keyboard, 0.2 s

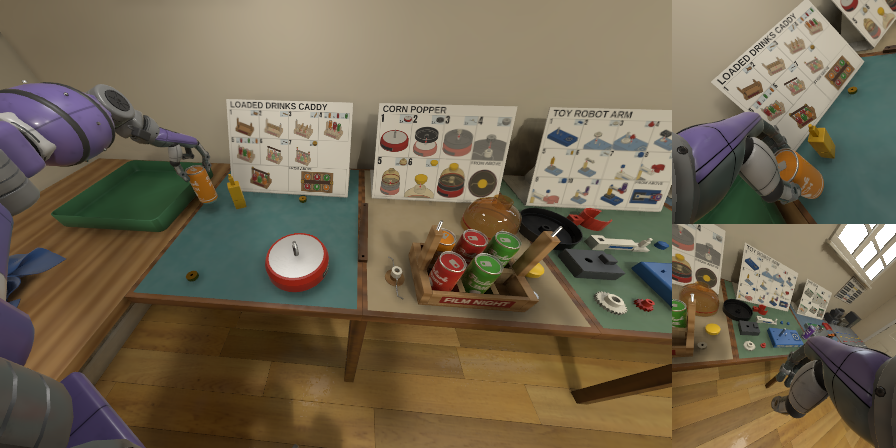R 498 213 -9, 0 100 0, 75 0 66, 22, tips 15 28 125, 23 65 125, 6 65 125, -10 40 66. L -405 341 573, 0 100 1, -46 0 -89, 46, tips 15 -14 125, 24 -74 126, 7 -75 126, -10 -41 59. Base. Head 29 44. Camera 482, 0 69 72, 100 0 0

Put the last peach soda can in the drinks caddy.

L> r1 x15 ring 0 -1 -1
